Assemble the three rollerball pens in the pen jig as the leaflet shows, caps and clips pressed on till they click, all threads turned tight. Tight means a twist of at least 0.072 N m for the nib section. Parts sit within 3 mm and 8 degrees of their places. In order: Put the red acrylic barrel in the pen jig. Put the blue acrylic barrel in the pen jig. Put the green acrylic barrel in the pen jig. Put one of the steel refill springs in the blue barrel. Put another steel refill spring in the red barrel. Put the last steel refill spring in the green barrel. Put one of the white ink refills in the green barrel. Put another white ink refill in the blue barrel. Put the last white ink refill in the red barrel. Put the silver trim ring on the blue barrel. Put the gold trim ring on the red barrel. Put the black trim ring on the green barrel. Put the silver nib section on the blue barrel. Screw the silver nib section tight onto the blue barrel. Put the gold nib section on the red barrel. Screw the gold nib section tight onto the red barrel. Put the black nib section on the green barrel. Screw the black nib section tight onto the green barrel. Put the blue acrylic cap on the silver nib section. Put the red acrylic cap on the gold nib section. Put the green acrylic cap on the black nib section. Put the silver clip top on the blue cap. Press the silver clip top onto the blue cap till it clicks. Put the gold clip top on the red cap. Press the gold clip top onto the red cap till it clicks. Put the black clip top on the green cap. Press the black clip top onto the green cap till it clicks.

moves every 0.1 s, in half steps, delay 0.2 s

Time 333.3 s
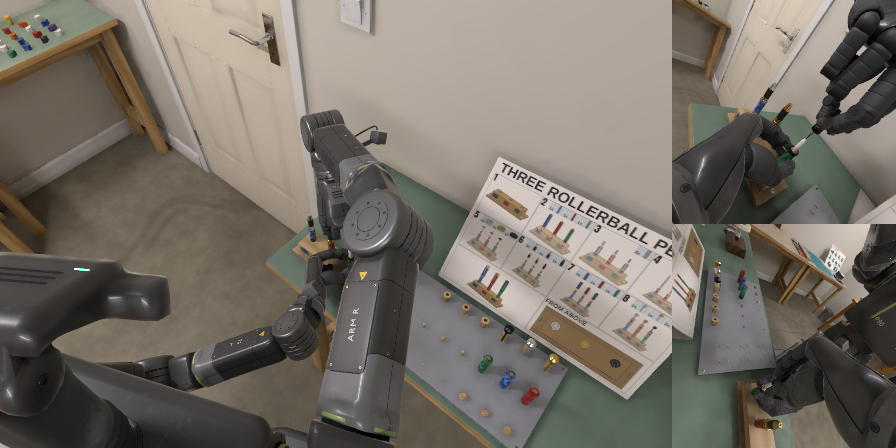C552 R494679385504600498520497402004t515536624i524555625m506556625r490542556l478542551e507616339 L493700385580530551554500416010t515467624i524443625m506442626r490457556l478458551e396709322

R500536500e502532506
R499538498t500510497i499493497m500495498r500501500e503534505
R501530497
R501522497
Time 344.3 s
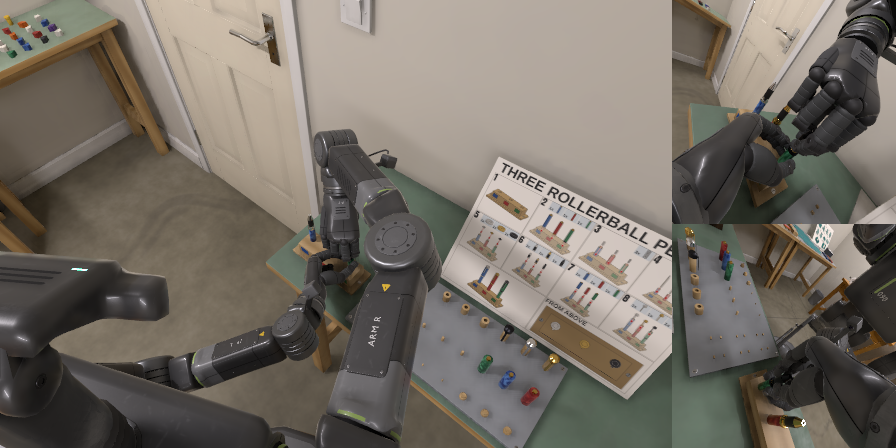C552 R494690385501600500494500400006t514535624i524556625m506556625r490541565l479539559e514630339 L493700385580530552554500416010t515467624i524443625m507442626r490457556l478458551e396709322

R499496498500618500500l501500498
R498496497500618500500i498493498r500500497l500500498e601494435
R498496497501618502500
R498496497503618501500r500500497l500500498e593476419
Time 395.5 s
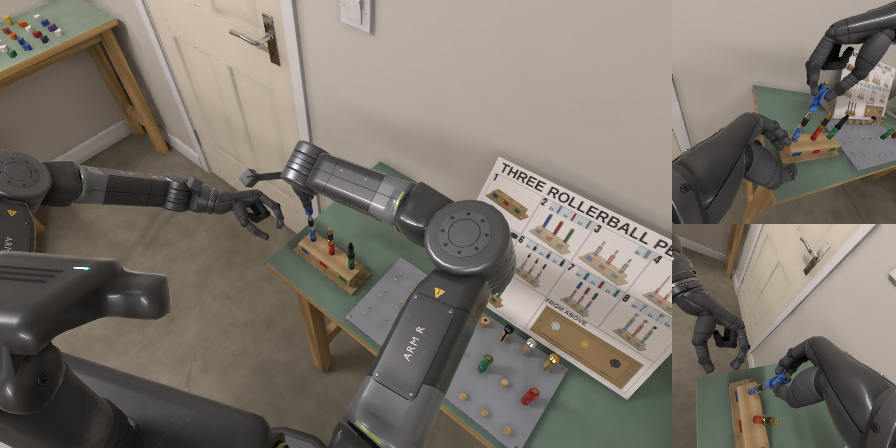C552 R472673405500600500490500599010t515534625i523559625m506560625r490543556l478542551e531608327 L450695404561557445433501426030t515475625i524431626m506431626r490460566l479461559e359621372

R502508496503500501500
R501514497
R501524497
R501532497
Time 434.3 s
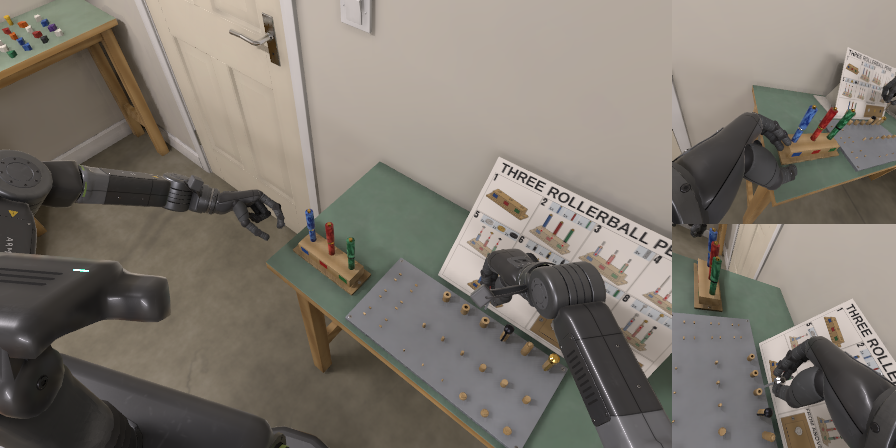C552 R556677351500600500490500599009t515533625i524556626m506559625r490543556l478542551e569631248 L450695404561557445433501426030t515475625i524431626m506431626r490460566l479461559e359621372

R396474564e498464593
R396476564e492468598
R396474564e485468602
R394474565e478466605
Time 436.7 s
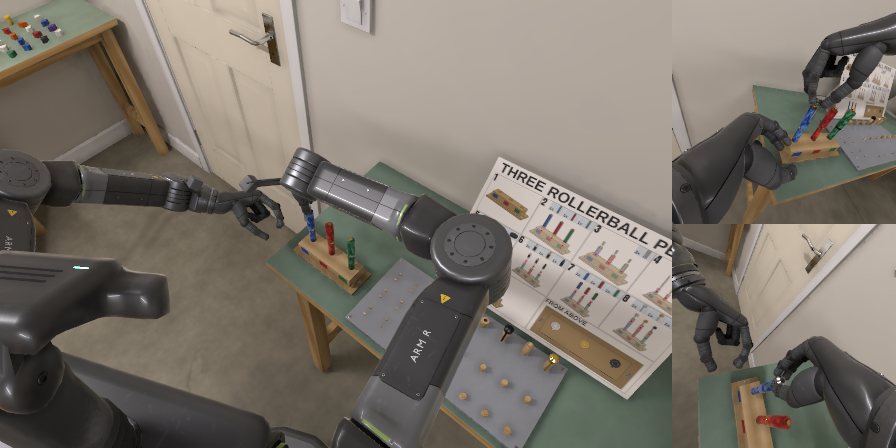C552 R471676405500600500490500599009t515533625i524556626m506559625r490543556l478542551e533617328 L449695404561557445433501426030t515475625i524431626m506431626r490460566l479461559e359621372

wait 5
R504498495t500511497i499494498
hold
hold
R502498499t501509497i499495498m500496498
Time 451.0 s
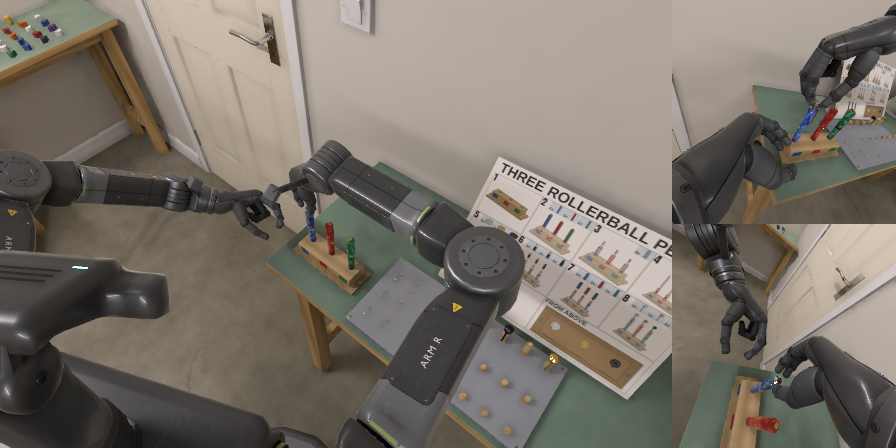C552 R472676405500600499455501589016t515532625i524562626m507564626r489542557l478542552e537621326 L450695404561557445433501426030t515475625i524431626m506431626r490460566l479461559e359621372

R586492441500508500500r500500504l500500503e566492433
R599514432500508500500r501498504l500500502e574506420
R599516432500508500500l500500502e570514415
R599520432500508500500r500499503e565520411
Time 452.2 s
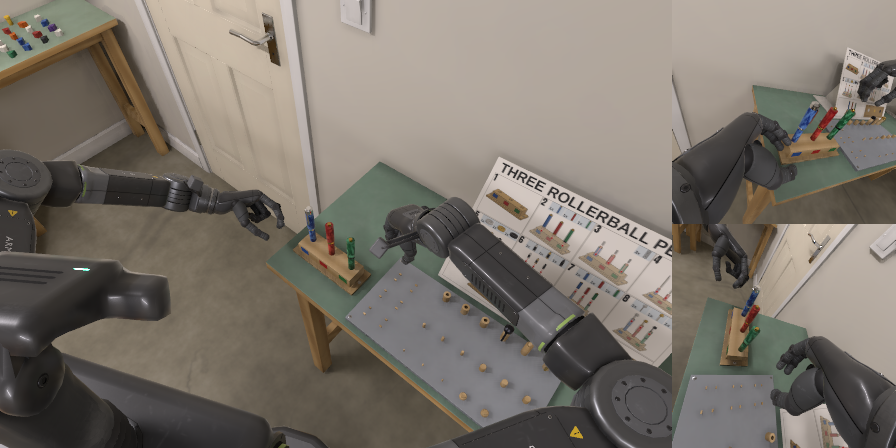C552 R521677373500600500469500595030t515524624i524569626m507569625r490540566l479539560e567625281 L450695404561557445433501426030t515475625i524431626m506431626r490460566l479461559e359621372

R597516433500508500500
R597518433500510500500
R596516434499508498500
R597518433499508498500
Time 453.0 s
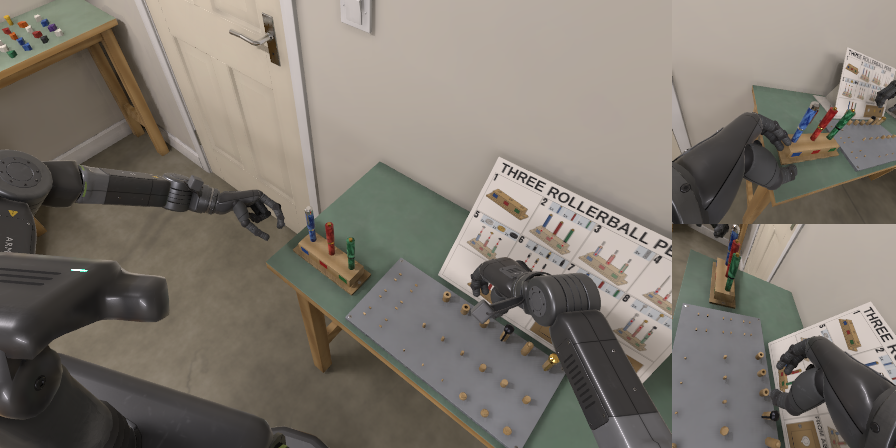C552 R559684347500600501480499598030t515524624i524569626m507569625r490540566l479539560e568632246 L450695404561557445433501426030t515475625i524431626m506431626r490460566l479461559e359621372

R594520436499510498500e487510460
R586530441500508500500e488512469
R570544450500508500500e494510480
R542550469e497504492
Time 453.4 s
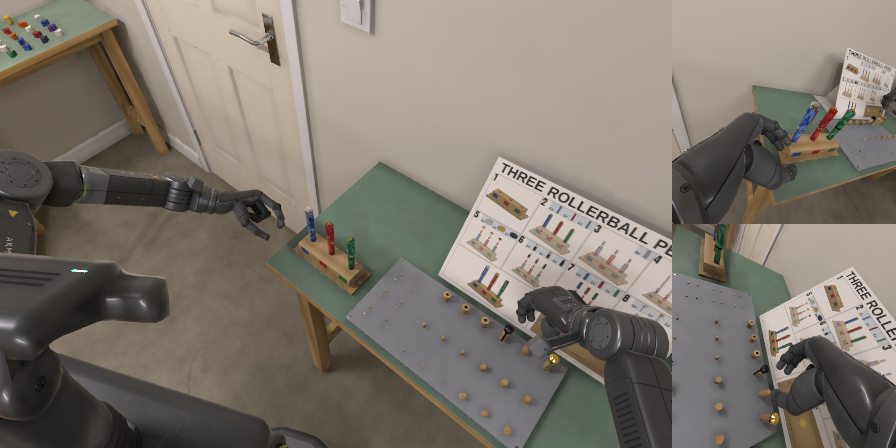C552 R578688335500600501486500599030t515524624i524569626m507569625r490540566l479539560e566634236 L450695404561557445433501426030t515475625i524431626m506431626r490460566l479461559e359621373

R517550486499504498500
R502540496
R497528499
R497514499
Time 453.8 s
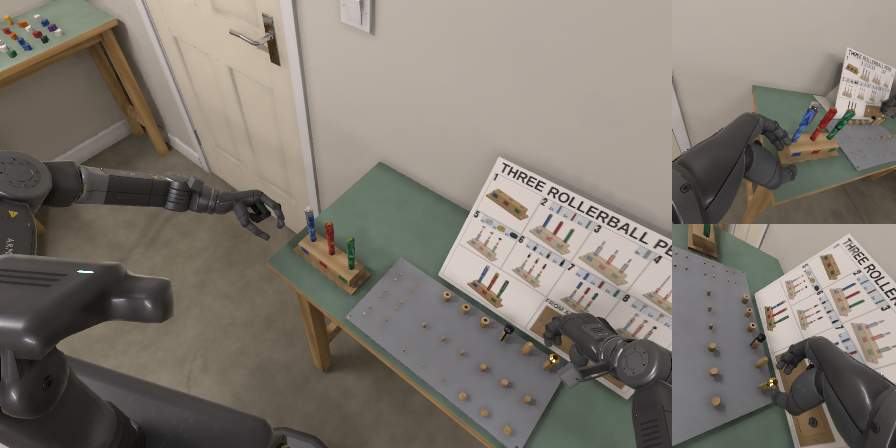C552 R588698328500600500489500599030t515524624i524569626m507569625r490540566l479539560e565635234 L450695404561557445433501426030t515475625i524431626m506431626r490460566l479461559e359621373

hold
hold
hold
hold
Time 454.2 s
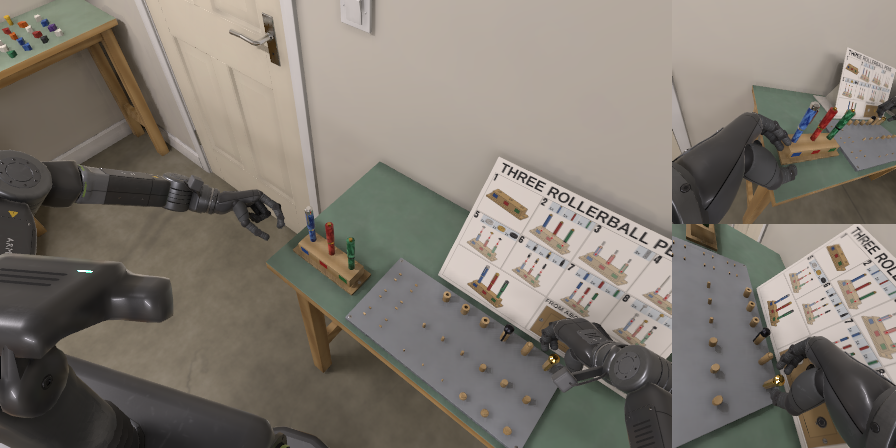C552 R588702328500600500490500599030t515524624i524569626m507569625r490540566l479539560e565635235 L450695404561557445433501426030t515475625i524431626m506431626r490460566l479461559e359621373

hold
hold
R496496501
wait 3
Rt500504500i500494499m500495500
R497498499
Ri500494500m500495500
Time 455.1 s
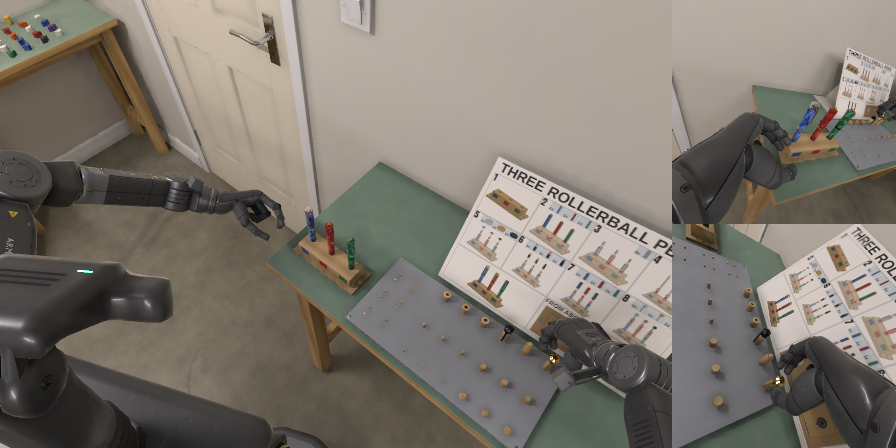C552 R588702328500600500490500599030t515524624i524569626m507569625r490540566l479539560e565635235 L450695404561557445433501426030t515475625i524431626m506431626r490460566l479461559e359621373

Rt500503500i500496500m500495500
Rt500503500i500496500m500495500
Rt500503500i500495500m500495500
Rt500504500m500495500
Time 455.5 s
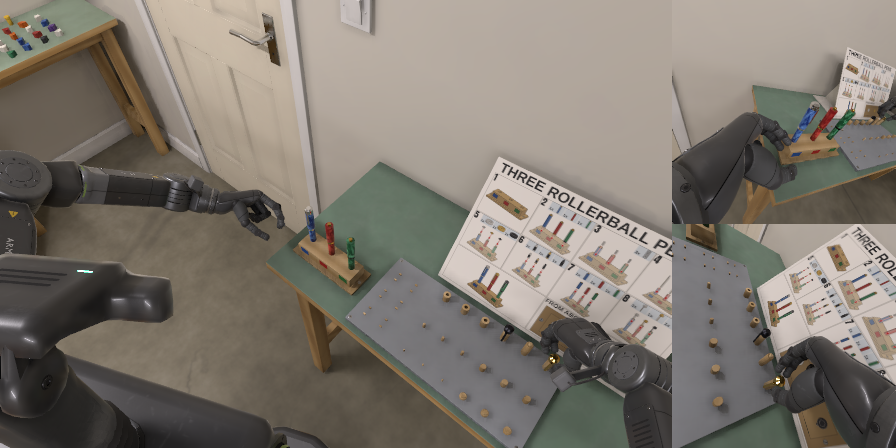C552 R588702328500600500490500599018t515528624i524562625m507562625r490540566l479539560e565635235 L450695404561557445433501426030t515475625i524431626m506431626r490460566l479461559e359621373

Rt500504500i500496500m500495500
Rt500499500i500495500m499500500
Ri500495500m500501499
Rt500503500i499499500m500497499
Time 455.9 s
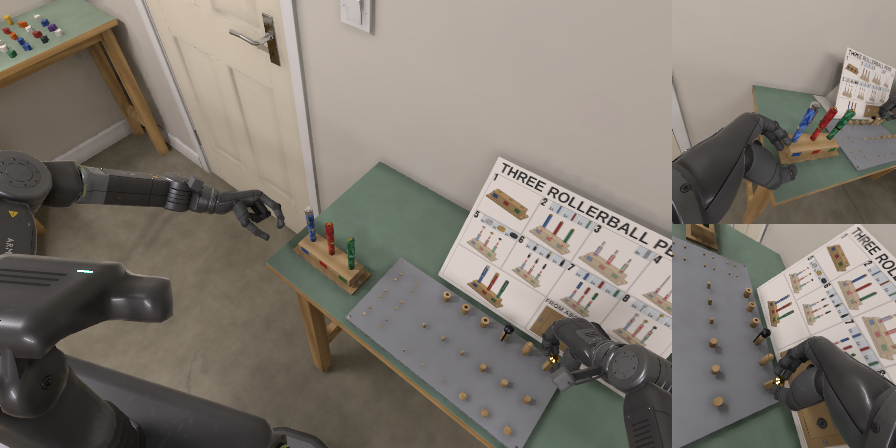C552 R588702328500600500490500599012t515530625i524557625m507558626r490540566l479539560e565635235 L450695404561557445433501426030t515475625i524431626m506431626r490460566l479461559e359621373

Rt501509498i499499499m500495498r500500499l500500498
Rt501508498i499500499m500496499r500500497l500500497
Rt500508498i499499499m500496499
Ri499498499r500500497l501500497
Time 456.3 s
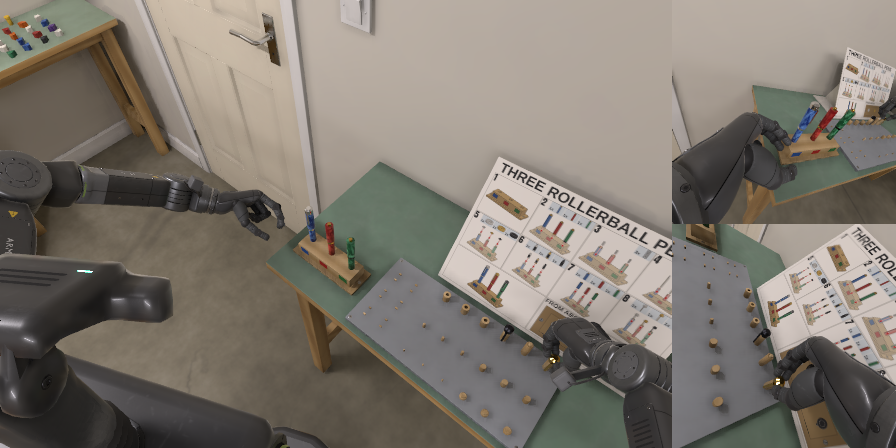C552 R588702328500600500490500599011t515531625i524556626m506558625r490540565l479539559e565635235 L450695404561557445433501426030t515475625i524431626m506431626r490460566l479461559e359621373

Ri499497499r500500497
Rl500501498
hold
R497494499m499495498r499501498l500501499
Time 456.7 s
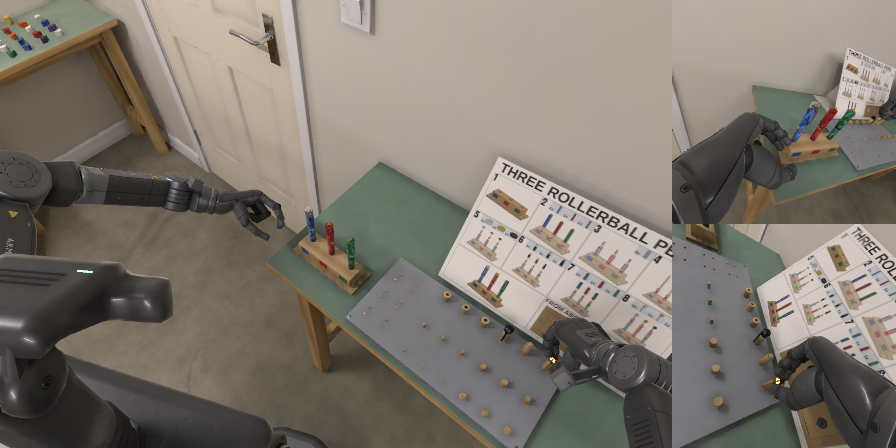C552 R588702328500600500490500599011t516531624i523557625m507558626r491540561l479539556e565635235 L450695404561557445433501426030t515475625i524431626m506431626r490460566l479461559e359621373

R497484499
R497476499l500501499
R497472499
R496472498
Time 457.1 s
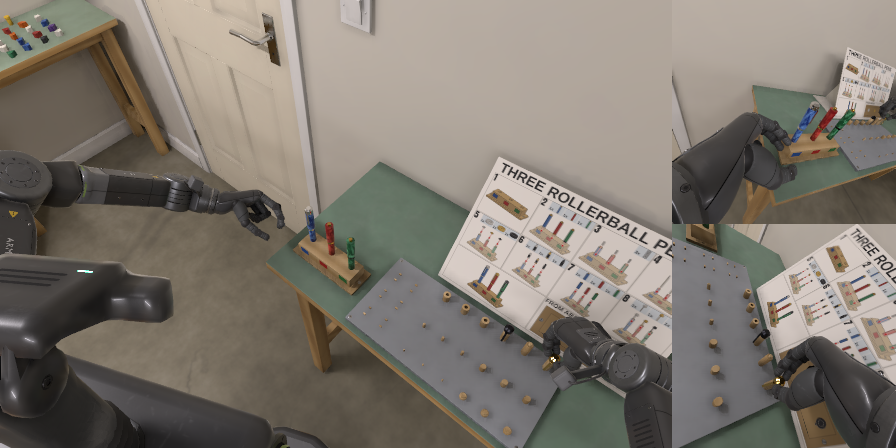C552 R588701328500600500490500599011t516531624i523557625m506558626r490541560l479540554e565635235 L450695404561557445433501426030t515475625i524431626m506431626r490460566l479461559e359621373

R499470498
R499470498
R499472498
R497472499
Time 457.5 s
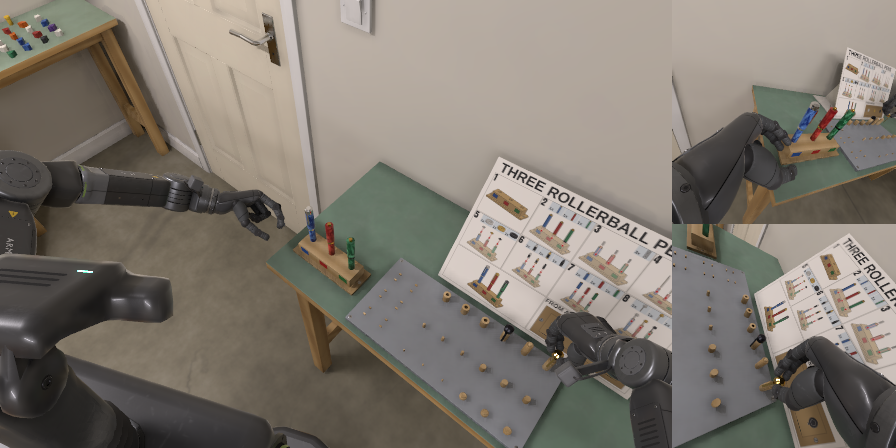C552 R588695328500600500490500599011t516531624i523556625m506558626r490541559l478541554e565635233 L450695404561557445433501426030t515475625i524431626m506431626r490460566l479461559e359621373

R497472499
R496468501
R494458502
R479450512t499506499i500498500r500501499
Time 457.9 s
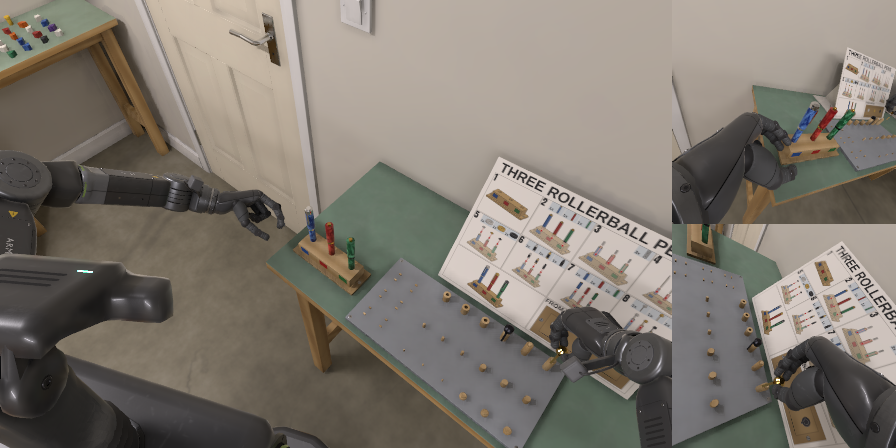C552 R588691328500600500490500599011t516531624i523556625m506558626r490541559l478541554e565635233 L450695404561557445433501426030t515475625i524431626m506431626r490460566l479461559e359621373

R452448528
R424452548
R407462559
R399470562t499507498i500498499
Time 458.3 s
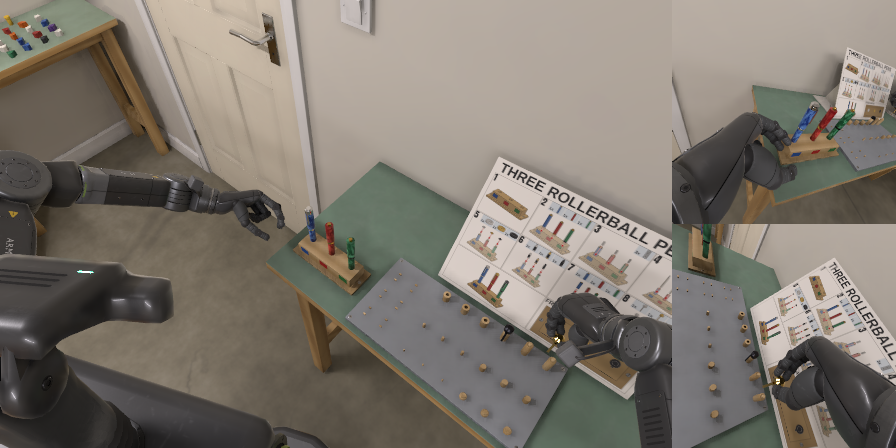C552 R582682332500600500490500599011t515531625i524556626m506558626r490542559l478541554e565635233 L450695404561557445433501426030t515475625i524431626m506431626r490460566l479461559e359621373

R398476563l500500499
R396476564e515486560
R396474564m500495497e515478567 Le501498502
R398474563t499507498r500500499e513474576 L497498499500500500500
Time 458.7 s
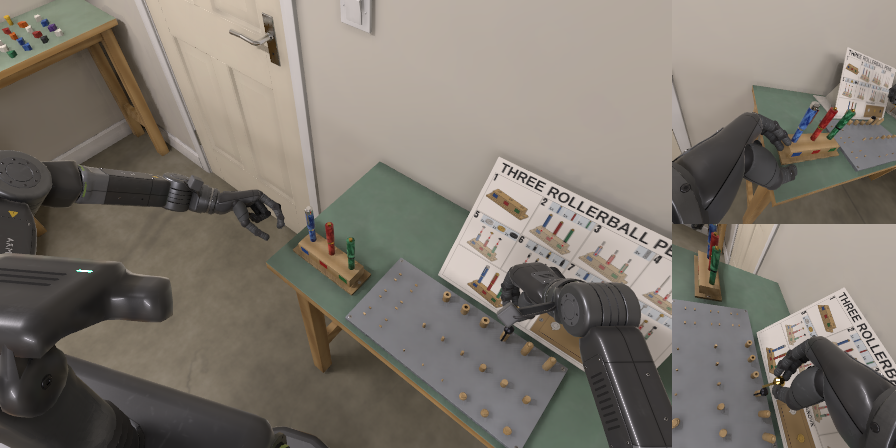C552 R564677344500600500490500599010t515531625i524556625m506558626r490542559l478541553e567634241 L450695404561557445433501426030t515475625i524431626m506431626r490460566l479461559e359621373

R398476563t499508498m500494497e509476581
R398476563e505476589
R396474564t500508498r500501499e500474592
R398474563l501500499e493472599
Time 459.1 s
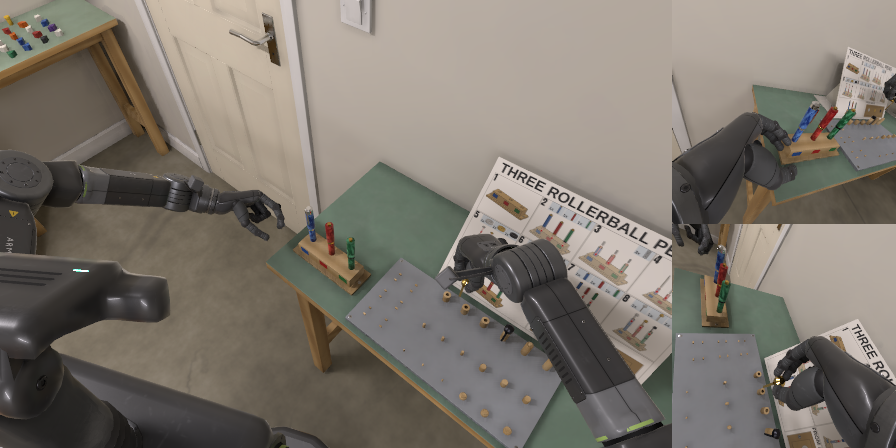C552 R544673356500600500490500599010t515531625i524556625m506558625r490542558l478541553e569629255 L450695404561557445433500426030t515475625i524431626m506431626r490460566l479461559e359621373

R397474561e485470605
R398476563i499498499l500501499e479472604
R398474563t500509498e472468604
R398476563r500500499
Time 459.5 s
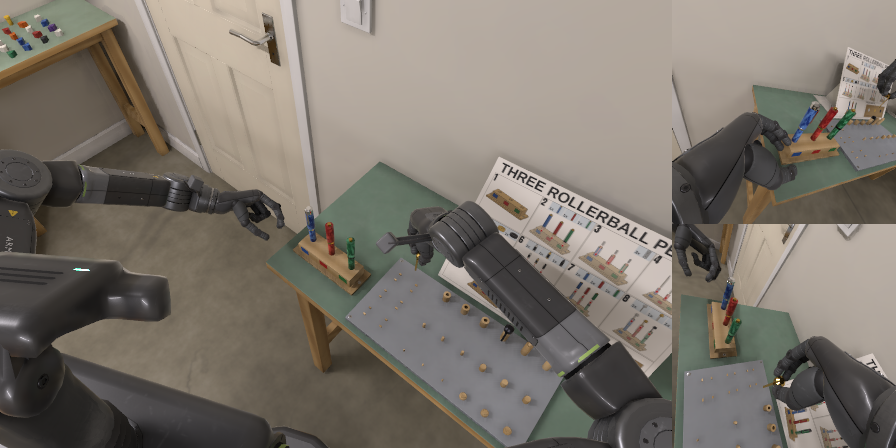C552 R525668368500600500490500599010t515531625i524556625m506558625r490543557l479541552e568624274 L450695404561557445433501426030t515475625i524431626m506431626r490460566l479461559e359621372

R398474563
R398476563
R399476562
R403482560e435476593
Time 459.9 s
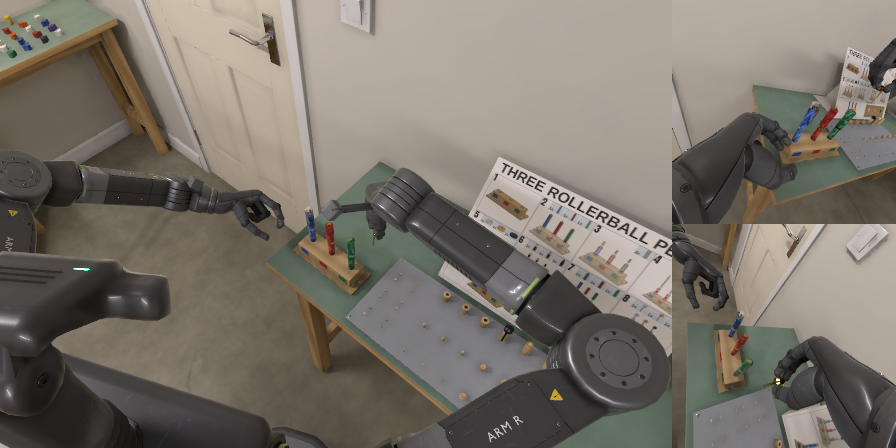C552 R505664381500600500490500599010t515531625i524556625m506558625r490543556l478542551e561618295 L450695404561557445433501426030t515475625i524431626m506431626r490460566l479461559e359621372

R406494557e431480584
R422514546
R455542526
R484556509
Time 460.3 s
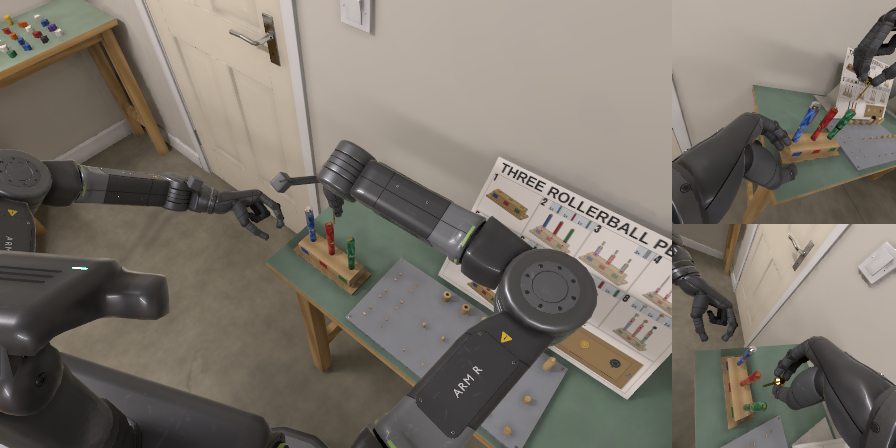C552 R486662393501600500490500599010t515531625i524556625m506558625r490543556l478542551e549614313 L450695404561557445433501426030t515475625i524431626m506431626r490460566l479461559e359621372

R500556500
R501546497501500502500
R501536497
R501524497
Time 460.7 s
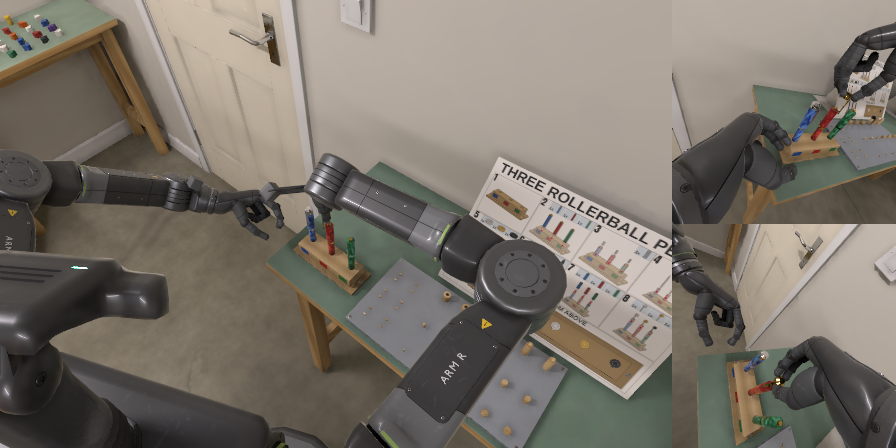C552 R482672395500600500490500599010t515531625i524556625m506558625r490543556l478542551e545618318 L450695404561557445433501426030t515475625i524431626m506431626r490460566l479461559e359621372

R501510497
hold
hold
hold
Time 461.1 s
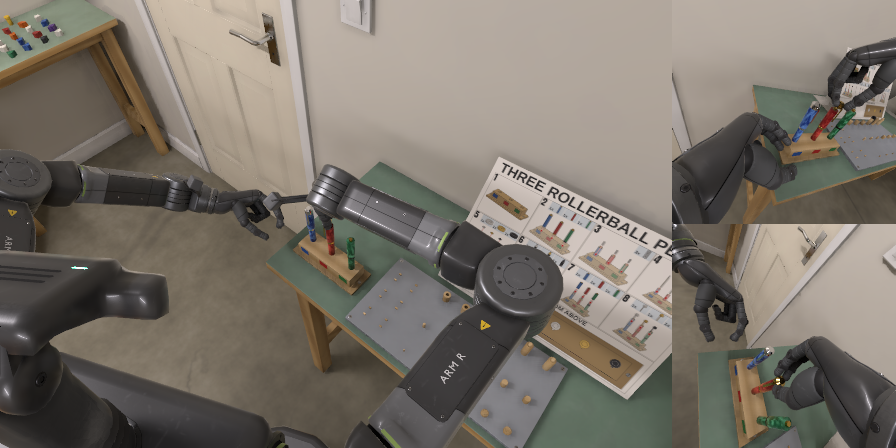C552 R482676395500600500490500599010t515531625i524556625m506558625r490543556l478542551e545621319 L449695404561557445433501426030t515475625i524431626m506431626r490460566l479461559e359621372

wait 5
R502500496
hold
hold
hold
R502498499501498497500
R502500499499496496500
R500500500500494493500
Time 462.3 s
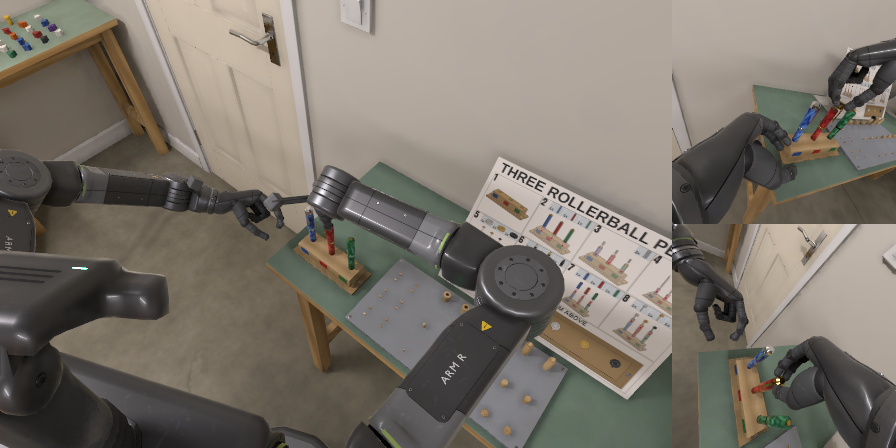C552 R483676395500600500490500599010t515531625i524556625m506558625r490543556l478542551e545621319 L450695404561557445433501426030t515475625i524431626m506431626r490460566l479461559e359621372

R499502498501494494500
R500500500
R503500501
R503500501
